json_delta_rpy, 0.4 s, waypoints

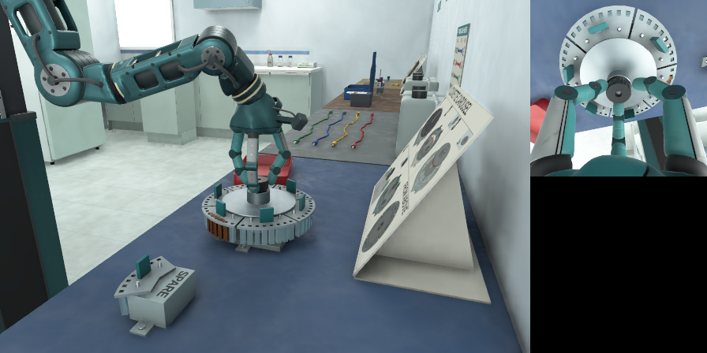R 469 177 107, 0 -1 -100, -64 -77 1, 39, tips 0 -27 153, 28 16 152, -20 12 153. Camera 797 -429 350, -43 84 -33, 89 45 0

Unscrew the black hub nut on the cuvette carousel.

{"arm": {"position": {"x": 1.6, "y": 0.2, "z": 0.0}, "rotation": {"roll": 0.4, "pitch": 0.0, "yaw": 51.8}, "grip": 0.10, "thumb": {"thumb_x": 0.0, "thumb_y": 25.1, "thumb_z": -12.6}, "index": {"index_x": -28.6, "index_y": -17.0, "index_z": -15.8}, "middle": {"middle_x": 27.5, "middle_y": -16.3, "middle_z": -18.4}}}
